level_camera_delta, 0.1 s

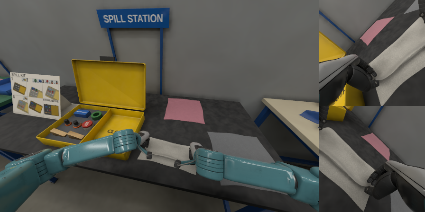R 151 502 247, 0 100 0, 25 0 97, 14, tips 15 33 123, 21 61 126, 4 63 126. L -74 502 309, 0 100 0, -25 0 -97, 13, tips 15 -34 124, 21 -61 127, 3 -63 125. Base. Camera 530, 0 60 80, 100 0 0

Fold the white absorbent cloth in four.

R498498493500500500529t500484501i501515500m500512499 L498498493500500500531t500517500i499485499m501488499 B500500500
